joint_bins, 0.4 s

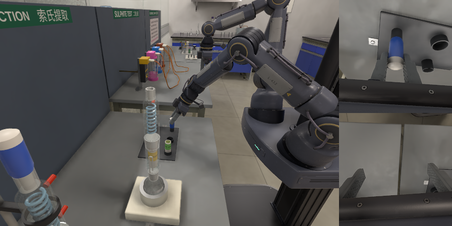R joints 6 -2 -11 109 -21 68 -10, 337 -369 268, 0 0 -100, 0 100 0, 110. L joints -43 71 3 77 -65 42 92, 518 -174 72, 50 0 -86, 0 100 0, 25. Torso joints 460. Camera 548 650 561, -2 -88 -48, -100 1 1

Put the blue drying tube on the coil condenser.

128 128 128 128 128 128 128 255 128 125 130 128 130 131 125 46 128
